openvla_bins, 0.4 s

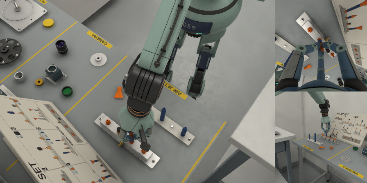R -17 128 792, -13 57 81, -95 -31 6, 7, tips 0 -10 146, 10 6 146, -11 6 146. Camera 842, 0 -49 -87

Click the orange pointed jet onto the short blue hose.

128 133 137 128 128 128 0 128 128 128 127 127 127 127 129 129
